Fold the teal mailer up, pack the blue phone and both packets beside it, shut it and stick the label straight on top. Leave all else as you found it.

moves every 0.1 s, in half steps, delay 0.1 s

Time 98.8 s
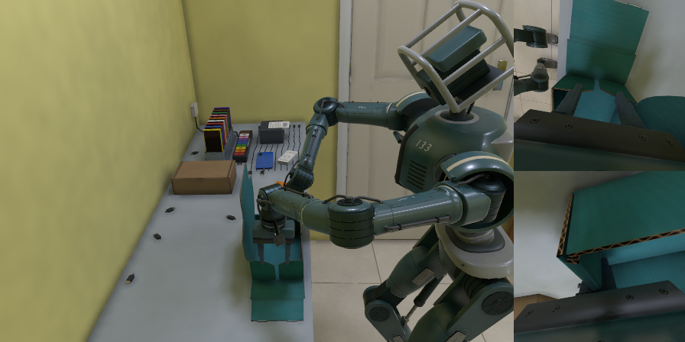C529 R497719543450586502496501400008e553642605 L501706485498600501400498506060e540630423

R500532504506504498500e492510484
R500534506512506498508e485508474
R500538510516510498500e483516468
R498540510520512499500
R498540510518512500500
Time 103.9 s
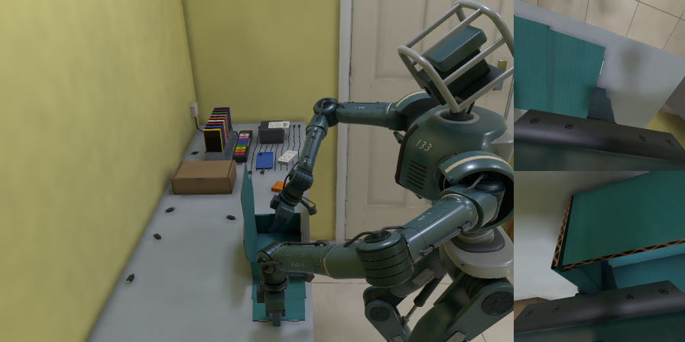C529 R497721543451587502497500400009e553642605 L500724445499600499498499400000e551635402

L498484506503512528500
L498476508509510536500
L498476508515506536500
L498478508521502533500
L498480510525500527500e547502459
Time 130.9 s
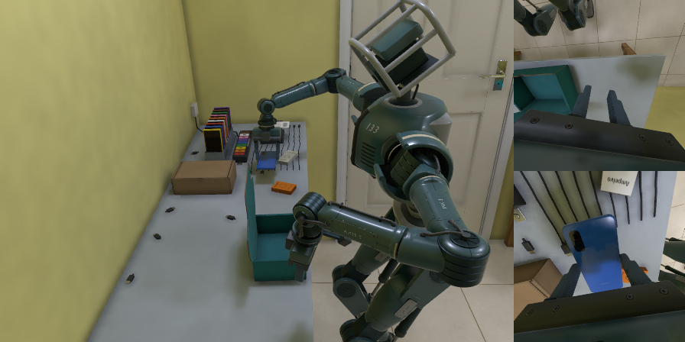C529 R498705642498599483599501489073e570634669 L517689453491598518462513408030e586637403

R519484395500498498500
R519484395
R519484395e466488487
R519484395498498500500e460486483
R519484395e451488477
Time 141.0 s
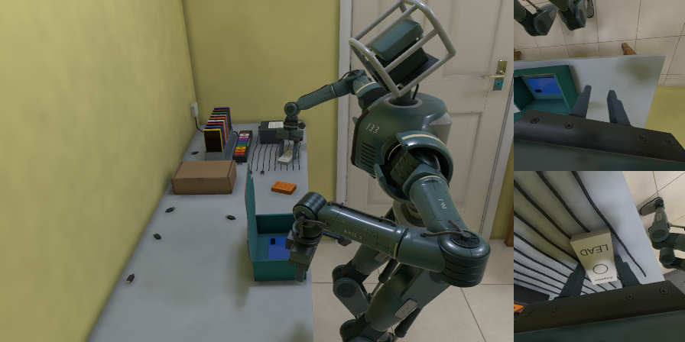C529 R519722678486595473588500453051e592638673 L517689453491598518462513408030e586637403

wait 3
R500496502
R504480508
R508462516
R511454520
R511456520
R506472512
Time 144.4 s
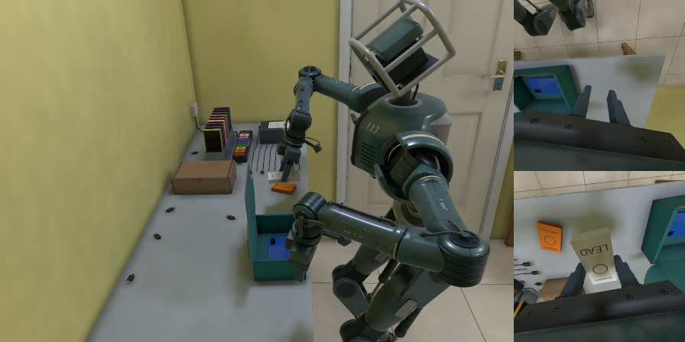C529 R510691577469595499505501400051e543626653 L517689453491598518462513408030e585637403

R497496458498512500500
hold
hold
hold
hold
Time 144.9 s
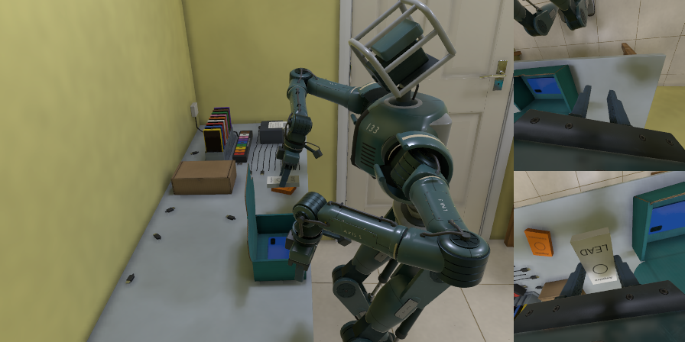C529 R509690570469595501497500400051e533624643 L517689453491598518462513408030e586638403

B496504500
B490512500
R502498498 B483520501
B477526501
B473530501
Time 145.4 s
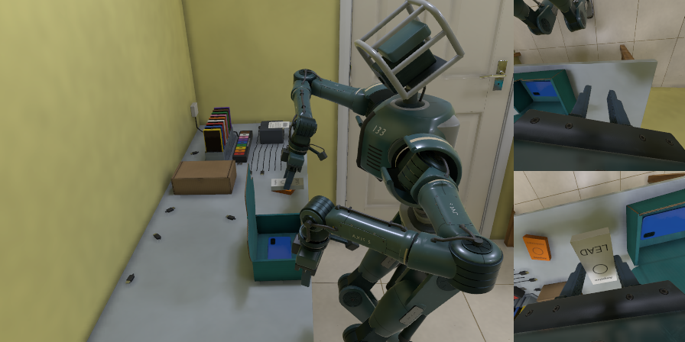C529 R514690564469595500497500400051e537624639 L522689447491598518463513408030e589638398

B471532501
B472532501
B474529501
R498500500 B479524501
B485517501
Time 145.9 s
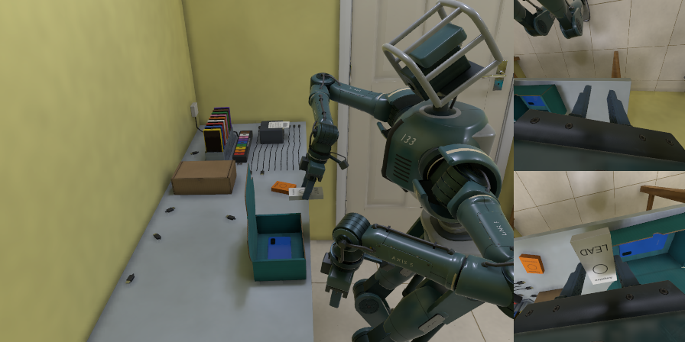C529 R528690547469595501498500400051e550624622 L537689430491598518463513408030e604638382

B492509500
hold
hold
hold
hold
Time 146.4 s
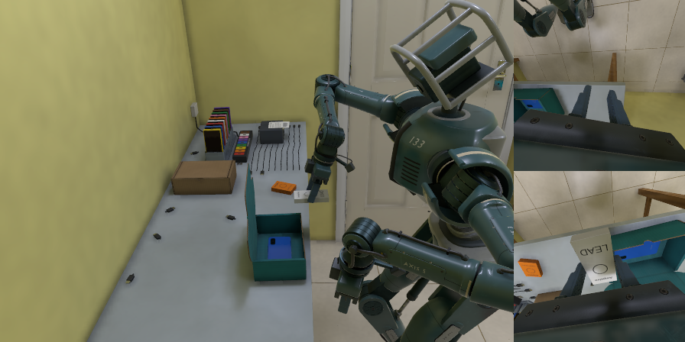C529 R530690544469595500498500400051e554624617 L539689427491598518463513408030e608638377

hold
R483502474
R465504449
R452504427
R448504417
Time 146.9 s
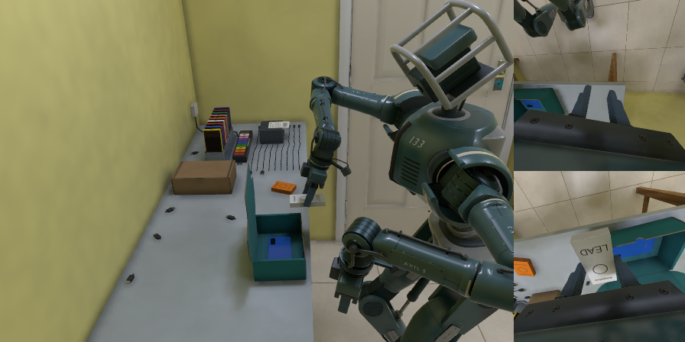C529 R526691537469595501497500400051e550625612 L540689427491598518463513408030e608638377

R446504413e458502411
R446504413e463504409
R444504414e469508409
R444508416e476512411
R448522427e482520420
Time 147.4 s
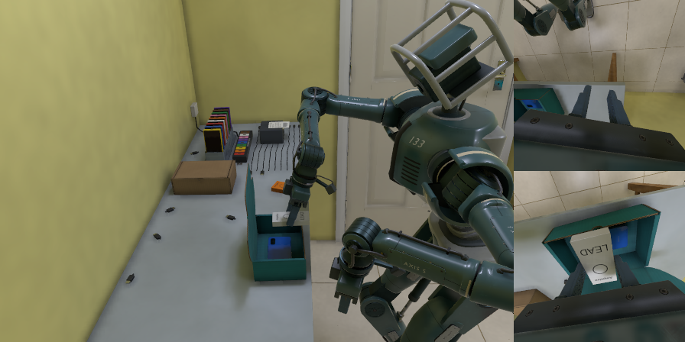C529 R511692514470595501497500400051e540626589 L540689427491598518463513408030e608637377

R454540445e488526438
R465558471
R476568489
R486566498
R492562502
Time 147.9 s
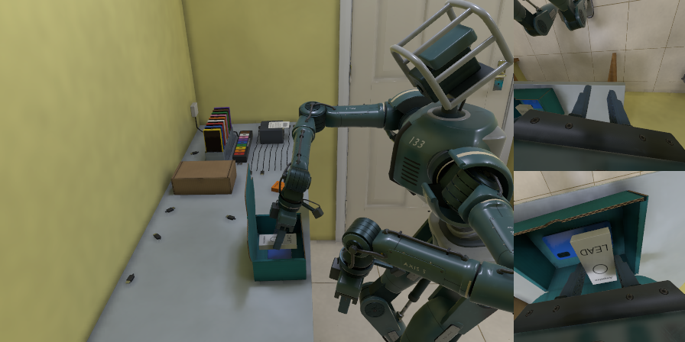C529 R502705504469595501497500400051e537634575 L540689427491598518463513408030e608638377

R496554502
R498548502
R498536500
R500526500
R500514500e500502496
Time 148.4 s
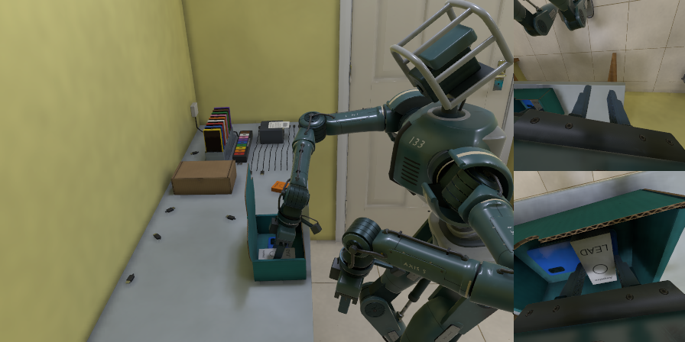C529 R501718504469595501497500400051e537642574 L540689427491598518463513408030e608638377

hold
hold
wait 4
L498500502
hold
hold
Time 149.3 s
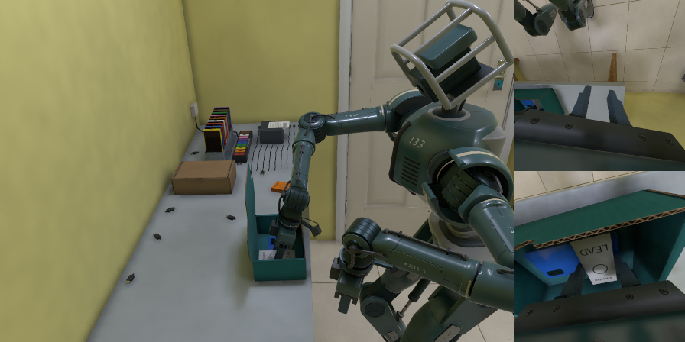C529 R501719504469595500498500400051e537642573 L539689427491598518463513408030e608637377

hold
R500500500500500500513
hold
hold
hold
R502486500
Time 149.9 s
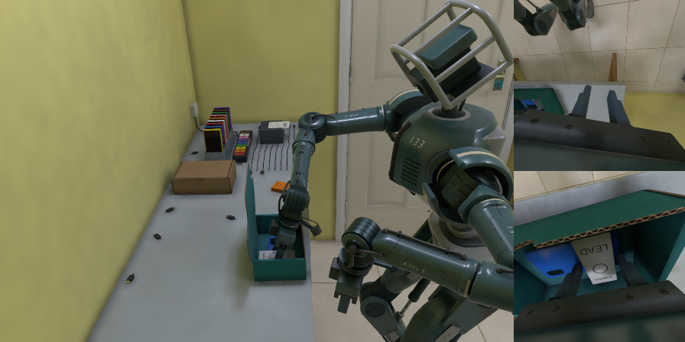C529 R501719504469595500498500400064e537642573 L539689427491598518463513408030e608637377

R502460500
R504438500
R506428500
R512424504e500456510
R522420511502502500500e502450516
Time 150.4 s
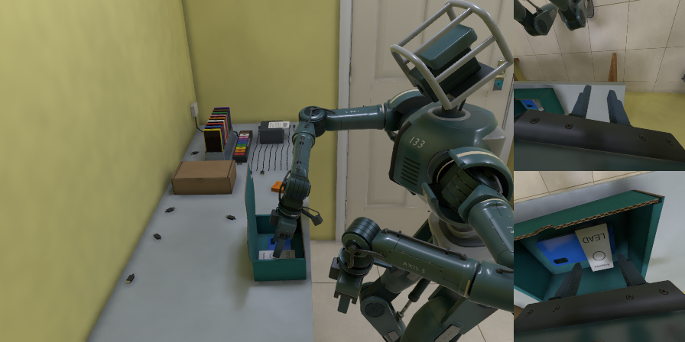C529 R502708504469595500498499400064e537636575 L539689427491598518463513408030e608637377

R529434535502506500500e507456538
R526464569500510500500e514470570
R521488593500512500500 L500498500
R517500604500512500500
R519504604500512498500
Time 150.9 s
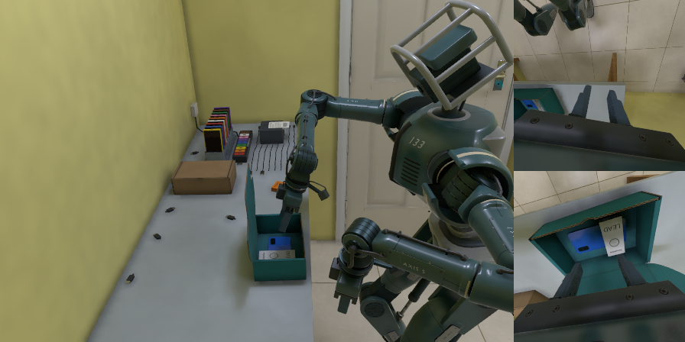C529 R508694517469595503492500400064e539627588 L539689427491598518463513408030e608638377

R519504604500512498500
R517504604500514500500e542498583
R517504602500514500500e548498581
R517506600500512498503e554500579
R517508600502512498500e558504574
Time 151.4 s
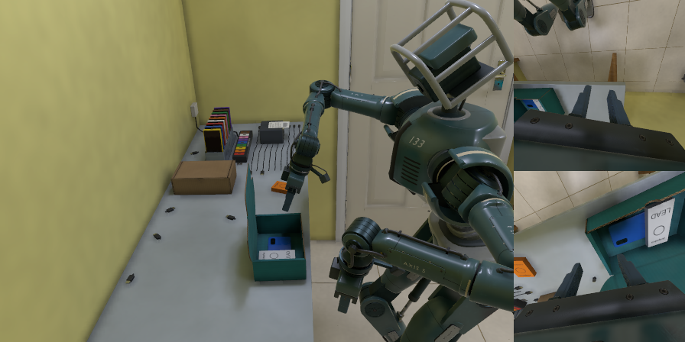C529 R512695544469595506480499402064e550627612 L539689427491598518463513408030e608637377

R517510598502512500500e562508570
R517512594500512500500e564508562
R517514594500512500505
R515514594500512500500
R515514594500512500503
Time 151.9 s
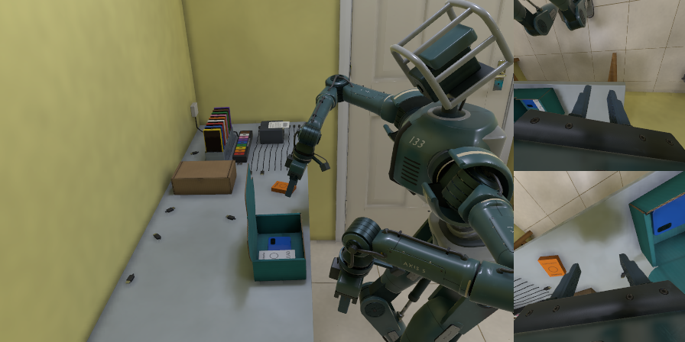C529 R517698570470595509470500405072e567629631 L539689427491598518463513408030e608637377

R515514592500512500500
R515514592500512500504
R515516592500512500500
R514514588502510500500
R512512578502510500500
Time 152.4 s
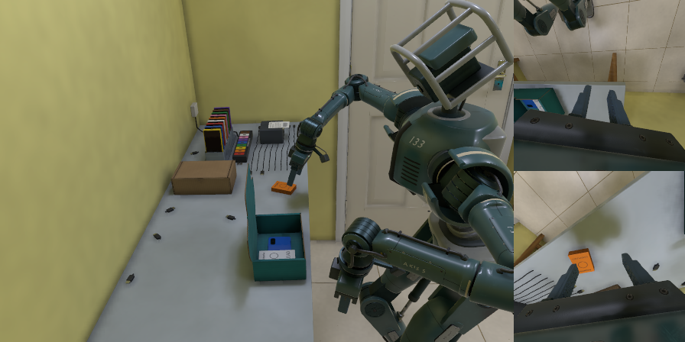C529 R521701595472595512459499409079e588634642 L539689427491598518463513408030e608637377

R510508556
R505504526500504500500
R500500504500502500503
R498500498
hold
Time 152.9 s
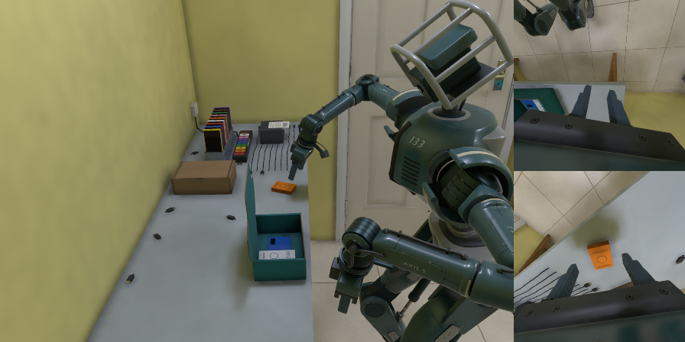C529 R523703607472595514455500411082e597635645 L539689427491598518463513408030e608637377

hold
hold
R484520508500498500497
R468540517
R461554521500498500497e466500491
R463554521
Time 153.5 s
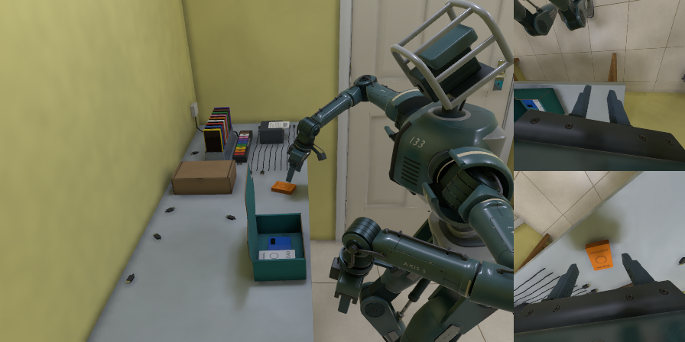C529 R520707609472595514455500411079e594636644 L540689427491598518463513408030e608637377

R470546517500500500497
R478540513500500500500
R482534508500500500497
R486530506
R492518504
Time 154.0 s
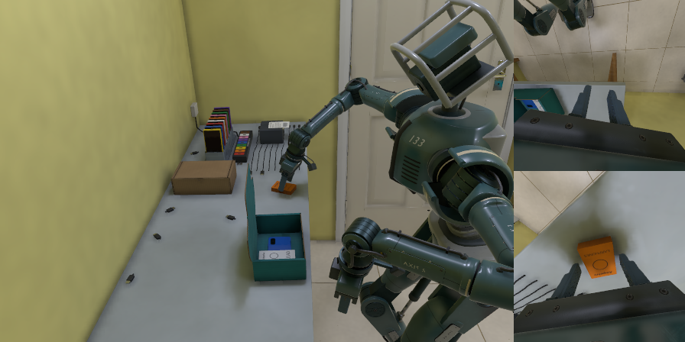C529 R513719613473595514456500410070e587637642 L540689427491598518463513408030e608637377

hold
hold
R500498500500500500497
R500500500500500500496
R500500500500500500497
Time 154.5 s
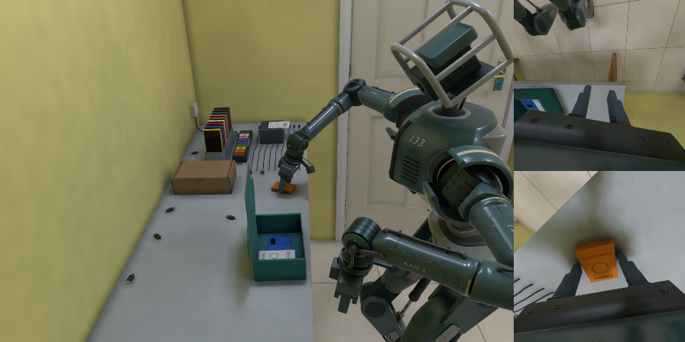C529 R512722613473595514456500410067e585638641 L539689427491598518463513408030e608637377

hold
R500500500500500500497
hold
R500500500500500500497
hold
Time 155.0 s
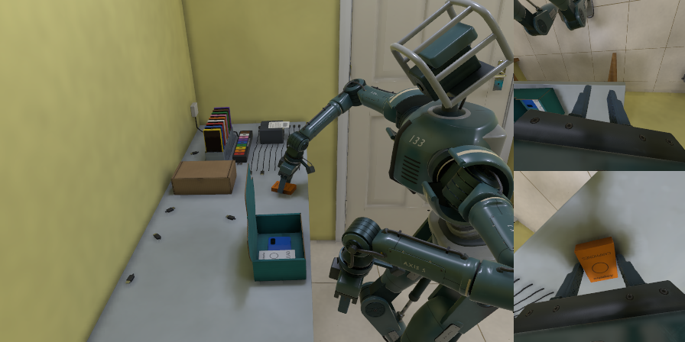C529 R512722613473595514456500410061e585638641 L539689427491598518463513408030e608637377

R500500500500500500497
hold
R500500500500500500497
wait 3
R500496498
R508480496
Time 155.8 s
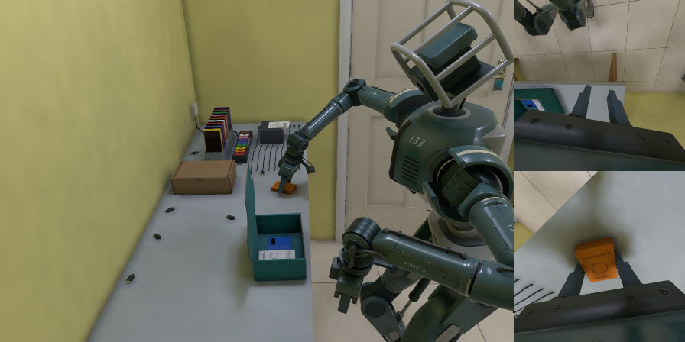C529 R512722613473595514456500410055e585638641 L539689427491598518463513408030e608637377

R516462492
R522454489
R520456489
R512472496500500500500
R504490498
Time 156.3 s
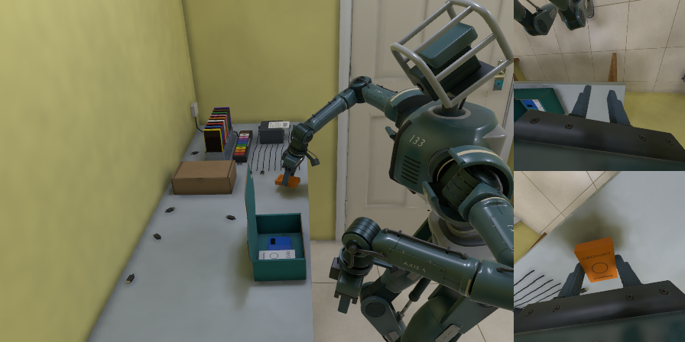C529 R516712611472595514456500410055e590636643 L539689427491598518463513408030e608637377

hold
hold
R500500500
hold
hold
R498500502
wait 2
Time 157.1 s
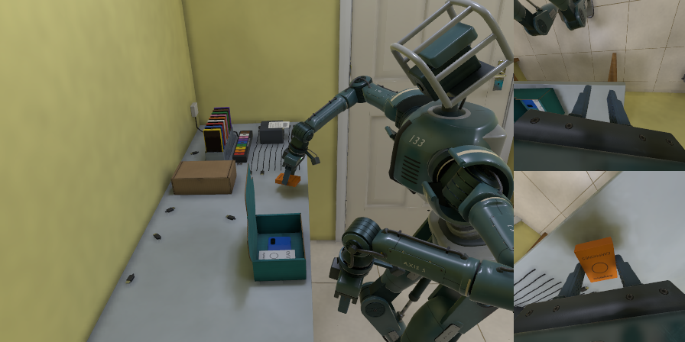C529 R516712611472595514456500410055e591636643 L539689427491598518463513408030e608637377

hold
R497488470500494500500
R494474438500488500500e468488489 Le500502500
R492464412500486500500e456482483
R491462404500484500500e445482475
R491462400500482500500
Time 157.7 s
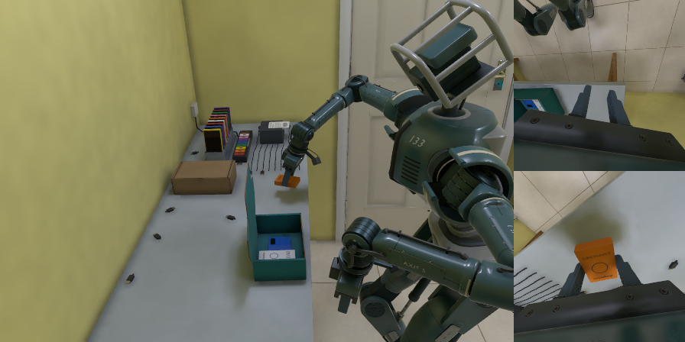C529 R514707600471595512462500407055e585634641 L539689427491598518463513408030e608637377

R489460398500482500500
R489462398500482500500
R489466396500482500500
R489472396500482500500e433478448
R489478394500484500500e430480438
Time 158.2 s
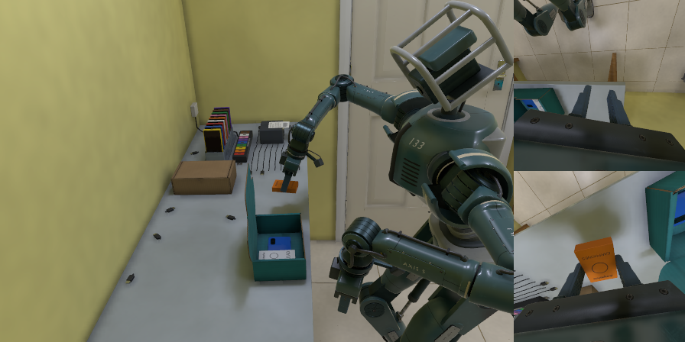C529 R512697573470595507478500403055e568630631 L539689427491598518463513408030e608638377

R489486394500484500500e432484430
R489492392500482500500
R487492392500482500500
R489494394500482500500
R487502398498484500500e454498419
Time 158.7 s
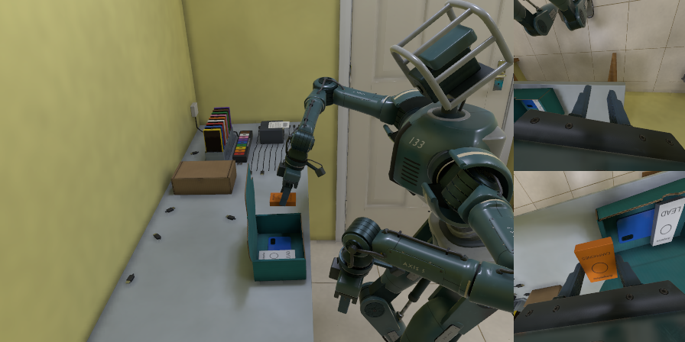C529 R509694545469595503493501400055e551626613 L539689427491598518463513408030e608638377

R483516408498484500500
R480542443
R481566477
R486572496
R490568498
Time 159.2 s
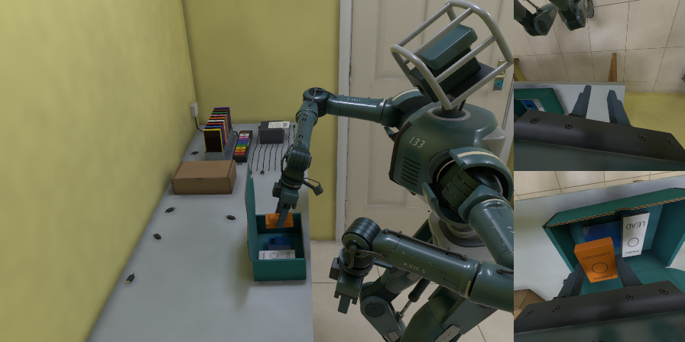C529 R504701526470595499503500400055e542630597 L539689427491598518463513408030e608637377

R494560500
R496552502500498500500e498520494
R498538502e498516492
R500528500e498514492
R500516498
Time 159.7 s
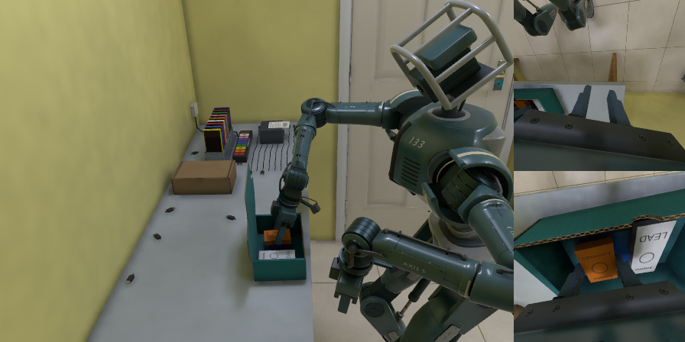C529 R503716526470595499504500400055e541638594 L539689427491598518463513408030e608638377

R500506500
hold
hold
R500500502500500500513 L491504528500496506500
R500494500 L480508557498490510500
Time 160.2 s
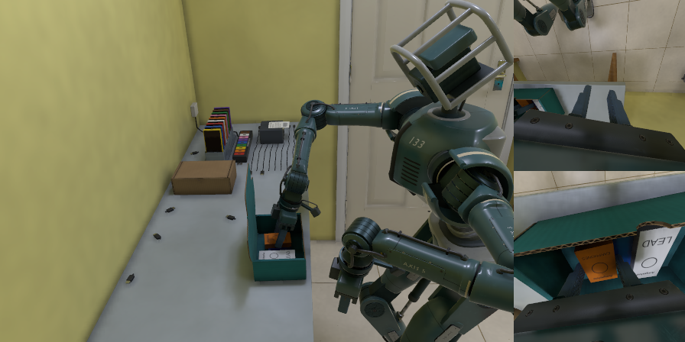C529 R503719526469595499504500400055e541639594 L539689427490598518463513408030e608638377

R500472500 L472510575496486514500
R502446500 L468510581498484516503
R504430500 L470510585498484516500
R510426502 L470510587498484516500
R516422510500496500500e511454524 L468510587498484518500e399460543
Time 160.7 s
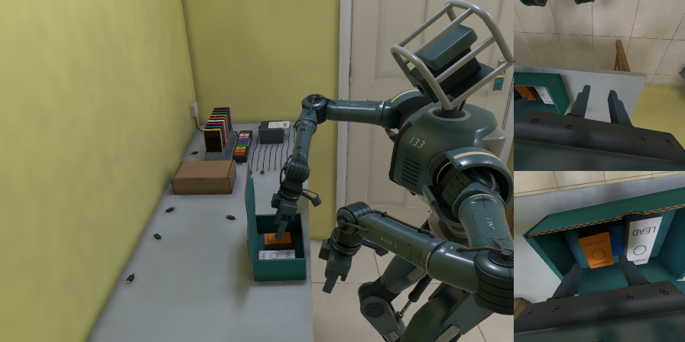C529 R503707526469595498504500400068e541635596 L532692448476596513474506404033e592630380

R525422521498492500496e519454537 L468512587498484518500e395462551
R523444541494480498500e532472563 L468510585498484518500e396470563
R516474560492470494495e544494583 L468510585500484516500e398482575
R510490570490464494500e552506585 L468510587500484516503
R508494570490464494496 L470510585498484516500
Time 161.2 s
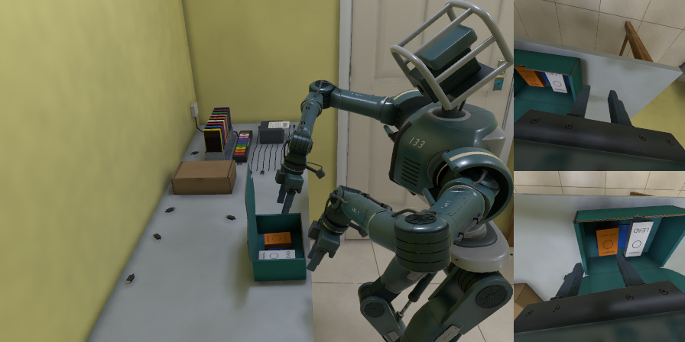C529 R508693536472595489521495402060e548627609 L523694470460591507487502401034e564621395

R508496570490464494500 L474510575498486514500
R508498570490464494497 L478508563500488512500
R508498570492464494500 L487504536500492508500
R508496568492464496497
R508496566492466496500
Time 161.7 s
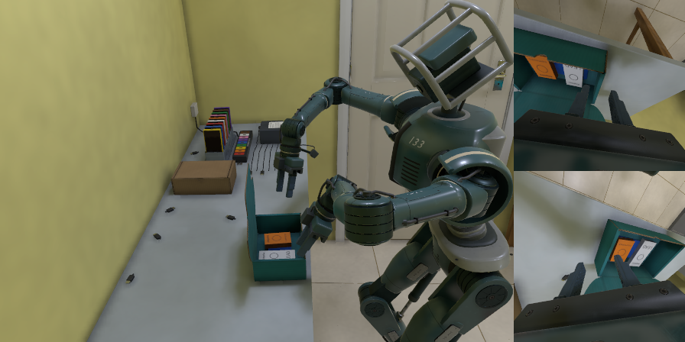C529 R510692555483595473551485415050e564630628 L518697486450587501498500400036e546622415

R506496560492470496500
R503500538494480496500
hold
hold
hold
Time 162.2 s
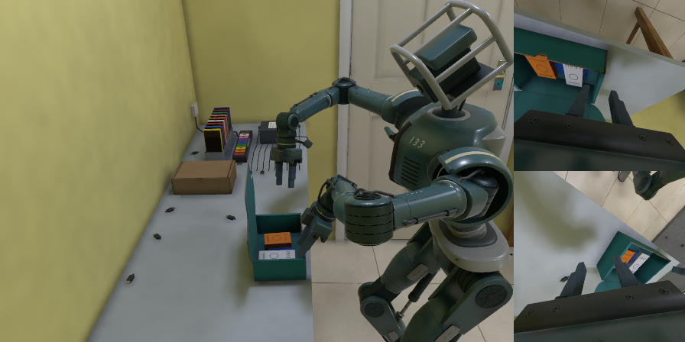C529 R512692565491593465564479427050e572633634 L518696486450587501498500400036e546622415

R484500506492488504500 L500516498500500510500
R470500515482478508500 L500532498500500516497
R465500519478472511500 L492542500500500512500e488528512
R465498519478472511500 L480540501500498506500e490522510
R462500517478472511500e492514494 L474538501e492524508
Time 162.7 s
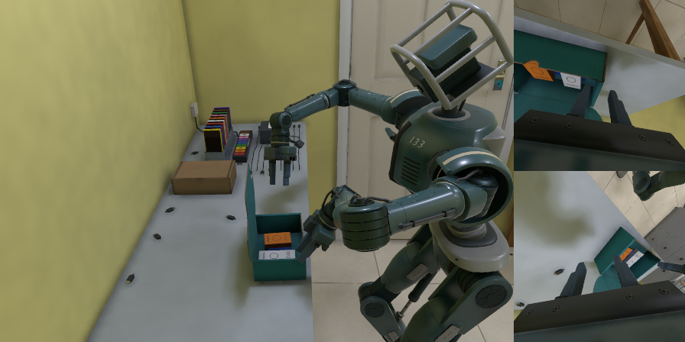C529 R506691568492588453576475440050e573636635 L517703485443582501498500400033e545626416

R458500513478472513500e482514488 L474538501500500500497e492520510
R454500507478472515500 L474536501
R454502503478472517503 L476536501500500500493
R448500499479474519500 L486522500
R444498496481474521504 L496506500500500500493
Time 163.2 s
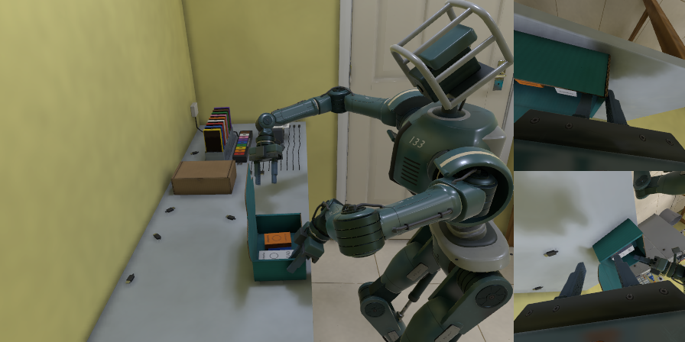C529 R494692570497576435591476467053e568641631 L510713485443582501498500400023e543632419

R440500488481476523500
R436500484481478525503 L498498500500500500493
R433500482481478525500
R435500478483478524500 L500500498500500500497
R451508463487484520500
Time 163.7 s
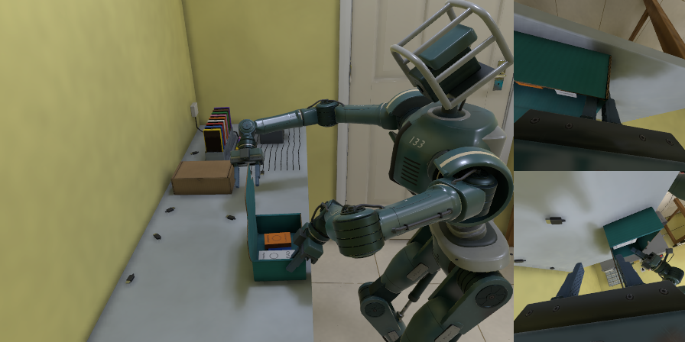C529 R478691566498562422599492491059e555648618 L510713486443582501498500400009e543632419

R469514451492490514500 L500500500500500500497
R485516446496496508500e483504470 L500500500500500500497
R501516448 L500500500500500500497
R523510467
R544504485
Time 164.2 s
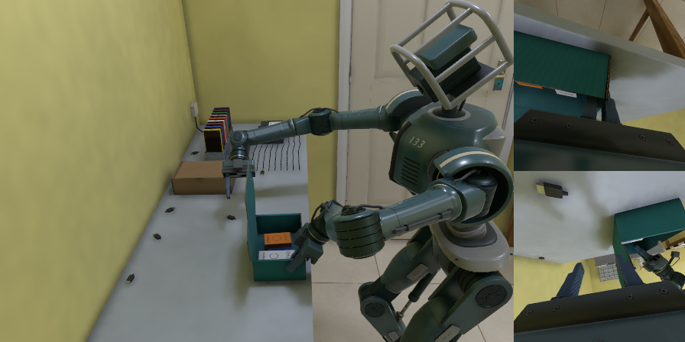C529 R473695553498557418600500498059e548651606 L510713485443582501498500400009e543632418

R552492489
R549484479
R539474465
R531470457
R525466453
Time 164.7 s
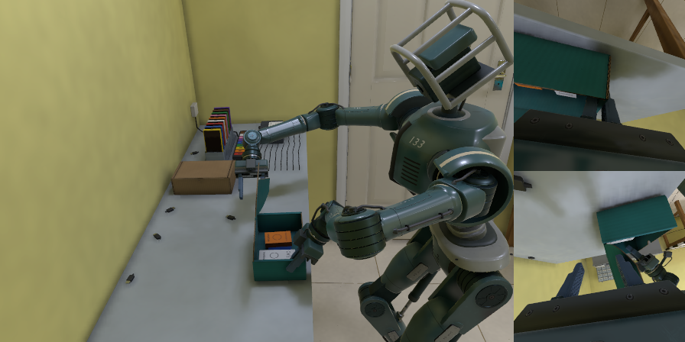C529 R484692548498558418600501498058e556651618 L510713485442582502498501400009e543633418

R521466453
R511468454e488482492
R501472454498500498495
R495480458
R493488466500500500493
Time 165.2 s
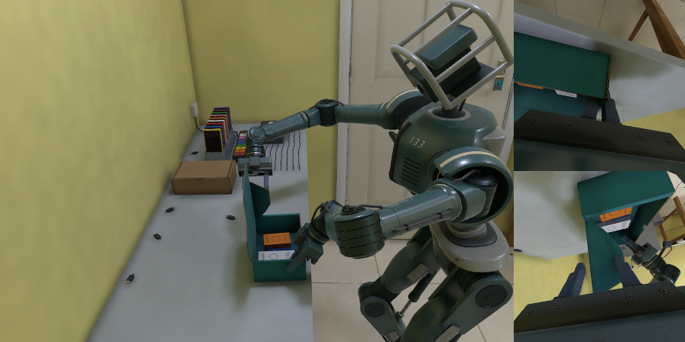C529 R488684537498557418600500498054e555648618 L510713485443582500499499400009e543633419

R493494480500500500500
R496498490500500500493
hold
hold
R500500500500502500493
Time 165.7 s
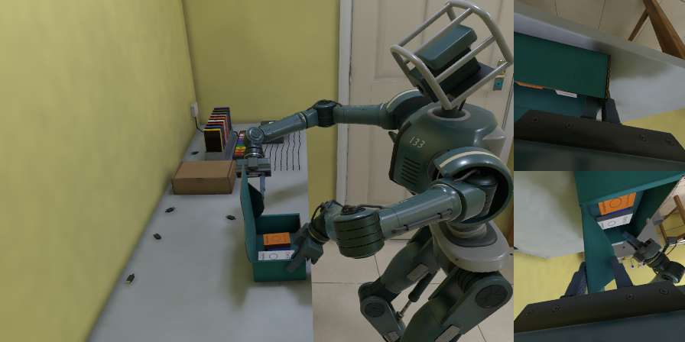C529 R487683533499557418600500498040e553647615 L510713485443582500499500400009e543633419

hold
R498500498500500500493
R498500498
R500500498500500500497
hold
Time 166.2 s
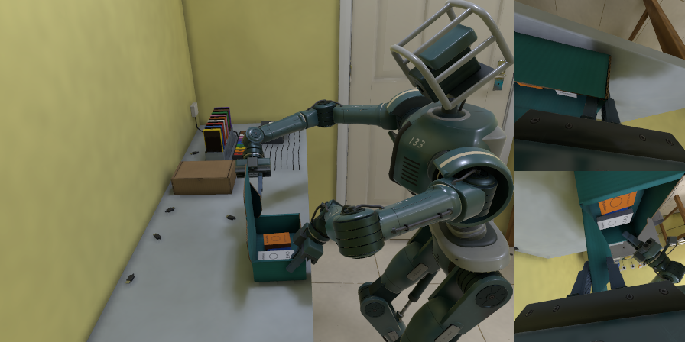C529 R486683533499557418600500498024e552647615 L510713485443582500499500400009e543633419

R500500500
R500500500500500500493
hold
R498500498500500500493
hold
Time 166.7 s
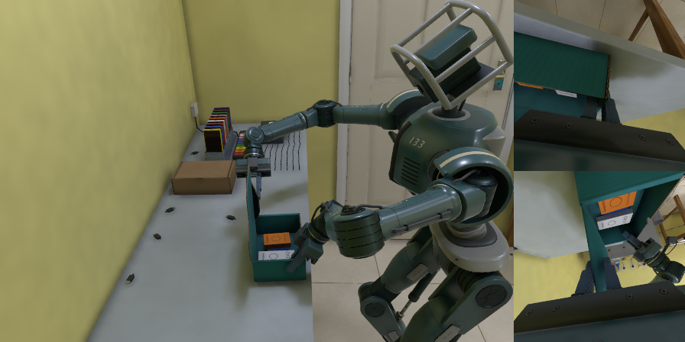C529 R487683533499558418600500498013e553647615 L510713485443582501499500400009e543633419

hold
hold
R500500498500500500496
hold
R500500498500502500497
hold
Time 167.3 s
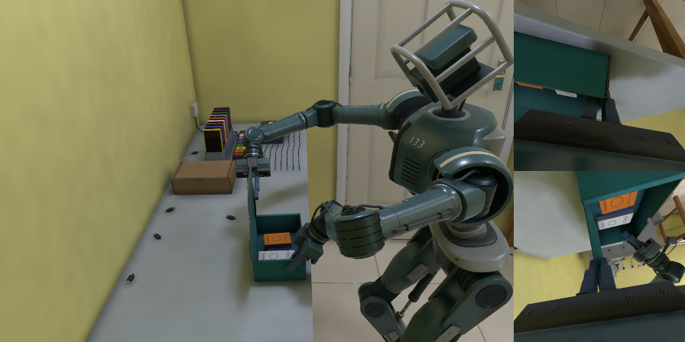C529 R486683532499558418600500499007e552647615 L510713485443582501498500400009e543633419

hold
hold
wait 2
L500500502500500500521
hold
hold
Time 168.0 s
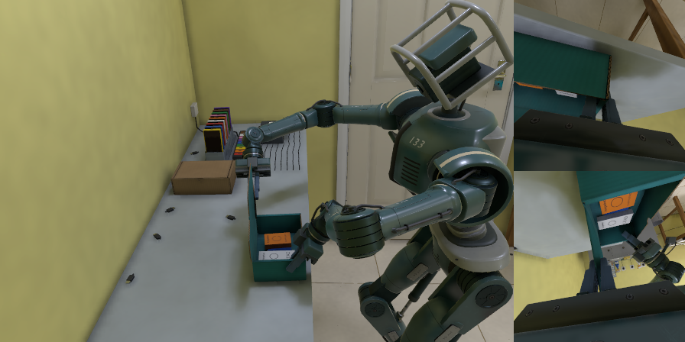C529 R487683532499558418600500499007e552647615 L510713486443582501498500400015e543632419

hold
hold
hold
L506486498506502496500
L518460494514508490500
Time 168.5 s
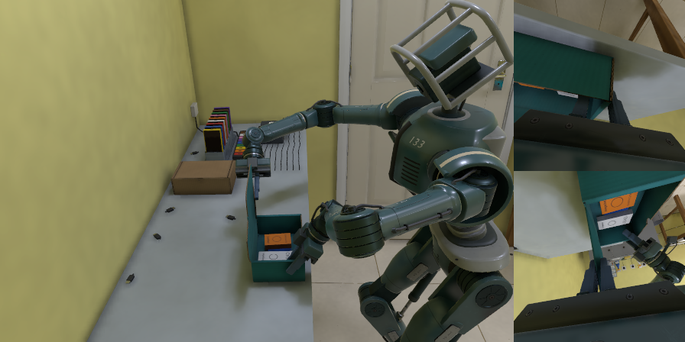C529 R486683532499557418600500498006e552647615 L510713486443582501498500400030e543633419

L524442487520512485500
L519440479523514481497e562458422
L505450474527514479500
L489466466529514479493
R500500500 L475480459531512481500
